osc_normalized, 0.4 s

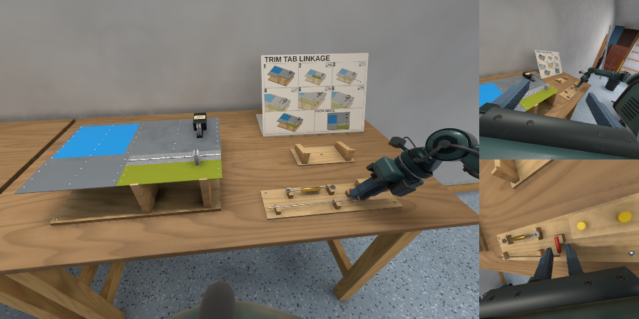R 436 -354 35, 20 42 -89, 2 -91 -42, 24. L 297 298 316, 57 -82 -7, -82 -58 1, 110. Base. Head -5 40. Camera 114 -7 449, 76 -7 -64, -9 -100 0

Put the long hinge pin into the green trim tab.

[0.006, 0.011, -0.026, 0.000, 0.000, 0.000, 0.56, 0.000, 0.000, 0.000, 0.000, 0.000, 0.000, -1.00, 0.000, 0.000, 0.000, 0.000, 0.000]
